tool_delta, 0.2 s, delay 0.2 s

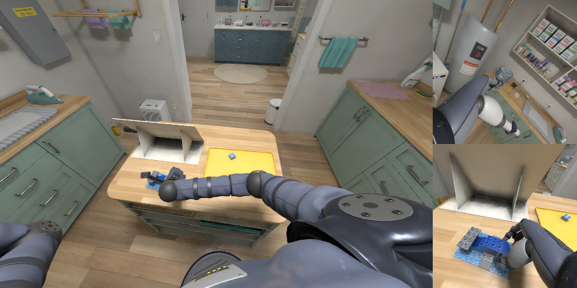R -232 641 351, -45 88 15, 30 0 95, 15, tips 16 26 124, 15 67 125, 7 45 63, -10 43 56, -22 42 51. L -657 135 41, -66 29 69, 71 -4 70, 96, tips 15 12 123, 21 -106 124, 4 -106 125, -13 -107 122, -28 -104 102. Base. Head -23 47. Camera 705, 0 73 68, 100 0 0

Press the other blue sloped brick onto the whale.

R494499510500499500485t501527491i504473490m500500500r500500500l501499500 L500500502500500500500 B500500500
